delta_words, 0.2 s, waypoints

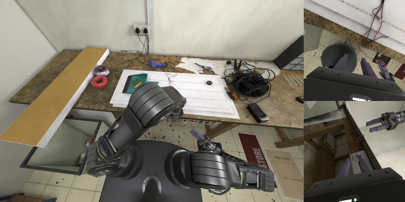R 353 876 267, -69 -7 72, 8 -100 -1, 32. L 148 730 311, 0 100 0, 100 0 7, 50. Camera 1575, 0 83 56, 100 0 0

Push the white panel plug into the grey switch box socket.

done
